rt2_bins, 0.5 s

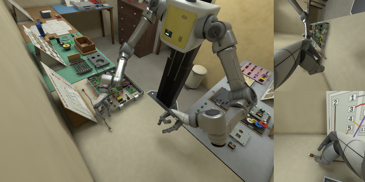R 746 88 58, 0 70 -71, 100 0 0, 11, tips 15 31 134, 17 71 136, 7 47 80, -11 43 71. L 581 379 183, 65 -18 -74, 25 97 -1, 15, tips 15 -28 134, 17 -73 136, 7 -47 80, -11 -44 71. Base. Camera 896 491 760, -47 -48 -74, -77 63 7

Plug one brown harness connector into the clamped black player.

0 129 129 123 128 129 128 227 128 128 128 128 128 128 128 128 128 128 128 128 128 128 128 128 128 128 217 128 128 128 128 128 128 128 128 128 128 128 128 128 128 128
